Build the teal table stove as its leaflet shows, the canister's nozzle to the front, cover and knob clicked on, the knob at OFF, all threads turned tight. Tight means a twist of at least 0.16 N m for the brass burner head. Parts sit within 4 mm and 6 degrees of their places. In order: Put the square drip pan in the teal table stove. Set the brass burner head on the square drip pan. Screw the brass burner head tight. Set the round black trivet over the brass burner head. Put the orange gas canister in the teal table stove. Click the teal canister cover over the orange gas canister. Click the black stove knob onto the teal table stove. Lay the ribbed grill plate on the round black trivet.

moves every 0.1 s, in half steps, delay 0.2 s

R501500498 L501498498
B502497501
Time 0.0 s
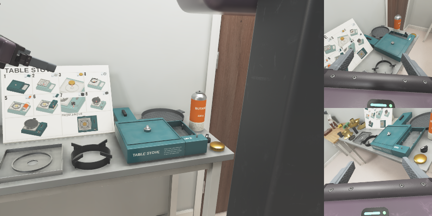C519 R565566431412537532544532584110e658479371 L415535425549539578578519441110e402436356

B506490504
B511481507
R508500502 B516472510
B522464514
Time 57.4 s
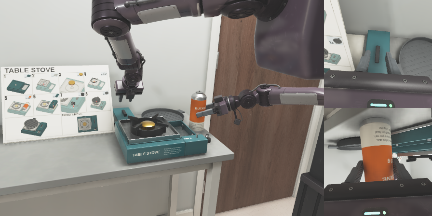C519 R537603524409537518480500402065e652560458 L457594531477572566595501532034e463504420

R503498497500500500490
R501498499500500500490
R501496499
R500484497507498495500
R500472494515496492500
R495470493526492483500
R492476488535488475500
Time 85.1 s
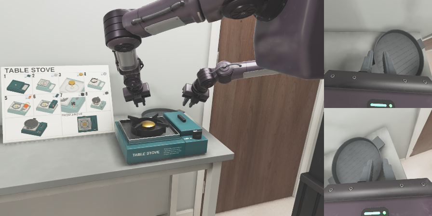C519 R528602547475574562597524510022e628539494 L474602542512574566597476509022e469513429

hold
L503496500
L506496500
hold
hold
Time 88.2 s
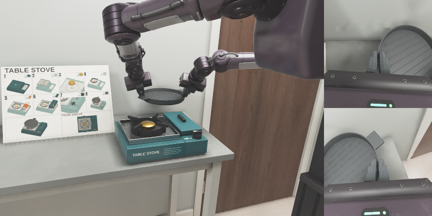C519 R524587551475574562597524510004e625536496 L474587546511575566596476511004e467507428

R498422490500490500500 L498420466500490500500
R495424490500484500500 L499422459501486501500
R492424491500482500500 L499424453501482501500e485468457
R491426486500480500500 L499426451501482499500
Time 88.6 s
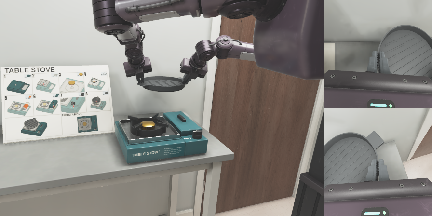C519 R523571548472574560596524516004e625537494 L474571540507575566596476517004e463501419

R489430485500480500500 L500430446501482499500
R486432480500480500500 L499432441500480500500
R486434474501480501500 L499434438500480500500
R484438470501480501500 L498438434500482500500
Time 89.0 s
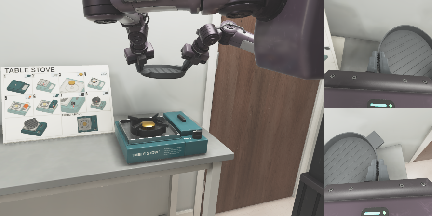C519 R520556546462575555592524531004e621538492 L473556529496574567592476532004e460494408

R481442464500480500500 L497444428500482500500
R479448460500480500500 L498450424500482500500
R478456453500480500500 L498458418500480500500
R476466449500480500500 L498468415500480500500
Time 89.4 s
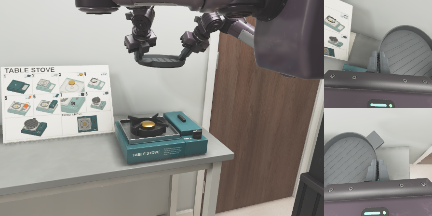C519 R516544539453574548585524546004e612538487 L472544515485574565585476547004e460490396

R476476446500480500500 L499478414500482500500
R476490443500480500500 L501494412500482500500
R474504442501480501500e496494502 L501506412500482500500
R474518445501480501500e509496511 L501518415500482500500
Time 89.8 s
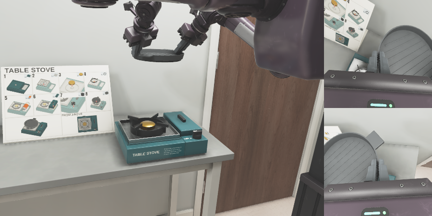C519 R509539526445575538575524562004e605538482 L470539494473574561574476562004e463488382

R473528449500480500500 L504530420500480500500
R475540456500480500500 L504542429499480499500
R477546463500480500500 L506546439499482499500
R486534477501486501500 L508534458500490500500e513500474
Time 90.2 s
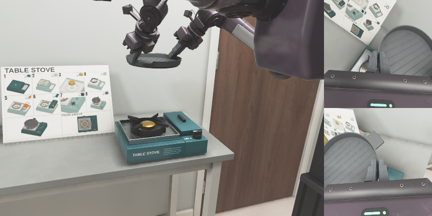C519 R503546515440575528564524573004e607539483 L470545477463574556563476574004e468485369

R494516489e512502505 L507516480500496500500e506504487
R500508494501498501500 L506508487499498499500
R498506496500498503500 L506506490
R500510494501498501500 L508512488499500501500
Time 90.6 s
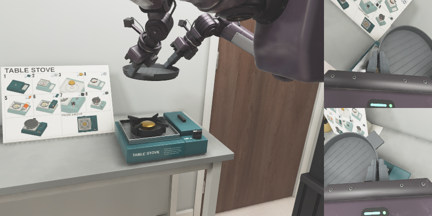C519 R500551511438575523558524578004e610540484 L470551471459574553557476578004e470485366

R498506496501498501500 L506508490500498500500
R500506497500498500500 L507508493
R498506496500498500500 L501506487499498501500e505520491
R498506496501498501500 L496504483499496501500e510544482
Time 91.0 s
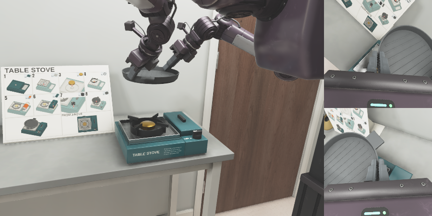C519 R499554510437575521556524579004e611540485 L470554469457574552555476580004e470485365

R500506497501498501500 L499506486e514556481
R501510499501498501500 L508512491500498500500e513564488
R494530497501490501500 L515534484500492500500e514552491
R485554492501484501500 L517554475500484500500e504516496
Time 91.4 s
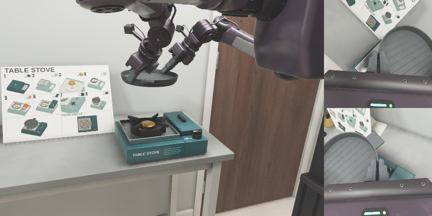C519 R498557509436574520553524581004e612541485 L470556467456574550553476581004e472496362

R481566488500480500500 L517566469500482500500e495478506
R480566490501480501500 L517568472500482500500e479460527
R481568494501480501500 L518572476500482500500e468466554
R484568497501482501500 L520570480499482499500e459480579
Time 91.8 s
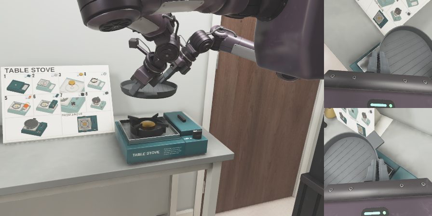C519 R494569507434575510542525588004e613541486 L472569462449574544541476588004e470494364

R484566499501482501500 L520566486499484499500e461496591
R486558504501484501500 L519560490500486500500e469508598
R493536502501490501500 L518542492500490500500e480516573
R499508501 Le492506536
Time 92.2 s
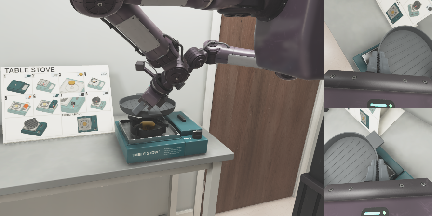C519 R489587506434575498525525594004e610539486 L476586458443574535525475594004e462492383

R504496498 L510502495
hold
hold
R501504501501502499500 L506508500499502499500e500504500
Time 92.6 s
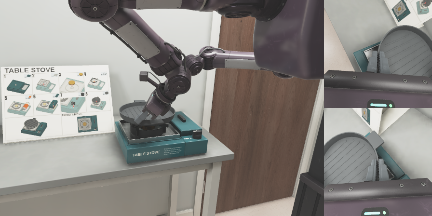C519 R489589506433574498524524594004e609538485 L477588458442574534523475594004e461493388

R503516503 L507522501500502497500e501504499
R501518501503500500500 L507524501e499504504
R501514501 L506516500e499504507
R503506500 L507508498500502500500
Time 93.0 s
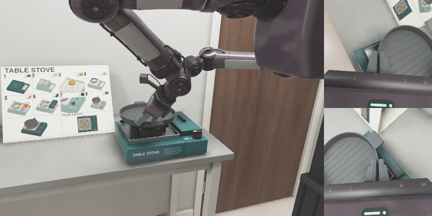C519 R489592507434575498524524594004e608538485 L477592458443575534522475594004e461494388

L506502500
hold
hold
R501496499500502500514 L504498498500502500514
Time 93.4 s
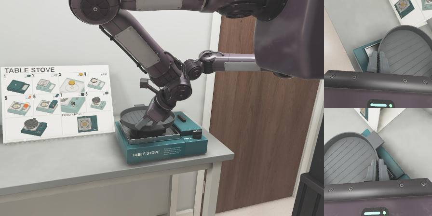C519 R489593507434575498523523595004e608538485 L477593458443575534522475594004e461495389

hold
hold
hold
hold
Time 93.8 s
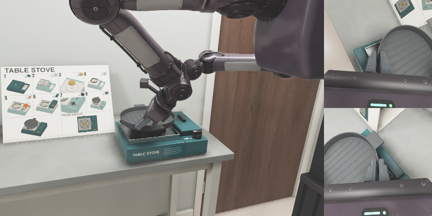C519 R489593507434575498524523594018e608538485 L477593458443575534522475594018e461495389

hold
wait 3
R504496498 L501500496
hold
hold
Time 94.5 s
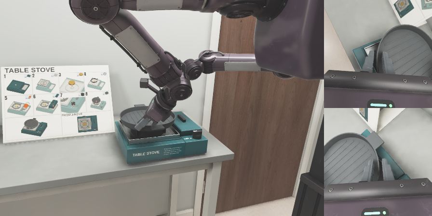C519 R489593507434575498524523594018e608538485 L477593458443575534523475594018e461495389

hold
R509470502 L505472488
R520442505 L502444477
R543436490 L477438466
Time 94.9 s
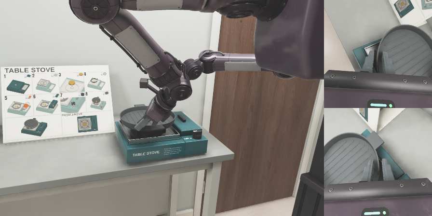C519 R489593507434575498524523594018e609538485 L477593458443575534523475594018e462494386

R565446472500500500540 L448446459500500500540e543460388
R574448462500500500540 L431450454500500500540
R574450462500500500540 L429450456500502503540
R567456466499500499540e542520492 L435454461501500501540
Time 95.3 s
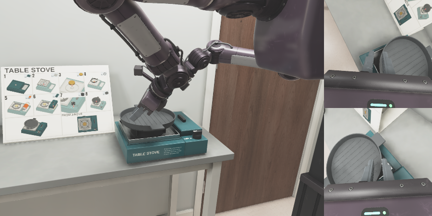C519 R500579504434575499524523594018e621543487 L470580451443575534523475594018e471485363

R557464473499500499529 L447462466500500500540
R533480484 L469478481500500500528
hold
R501500499 L500498500
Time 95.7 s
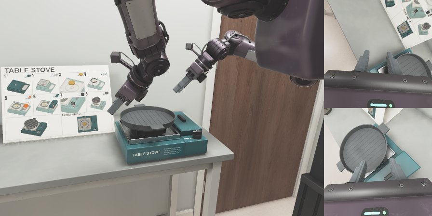C519 R513570497434575499525523594059e629546486 L456571443443575534524475594058e482480350

hold
hold
hold
hold
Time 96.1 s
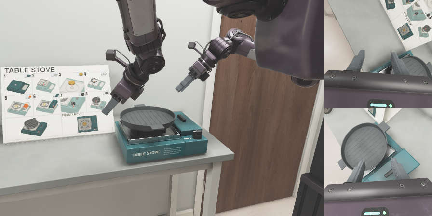C519 R513571497434575499524523594059e628546486 L456571443443575534524475594060e482480350

hold
hold
hold
hold
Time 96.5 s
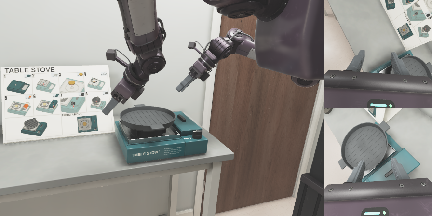C519 R513571497434575499524523594059e628546486 L456571443443575534523475594060e482480350

L503498500
hold
L503498500
hold
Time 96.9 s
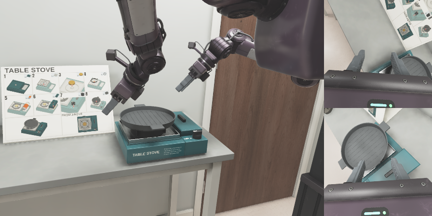C519 R513571497434575499524523594059e628546486 L456571443443575534523475594060e482480350

hold
hold
hold
hold
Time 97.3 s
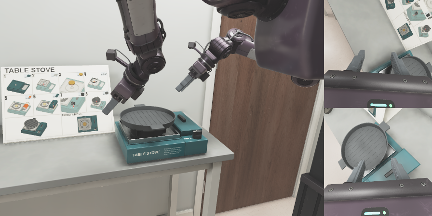C519 R513571497434575499524523594059e628546486 L456571443443575534523475594060e482480350

done
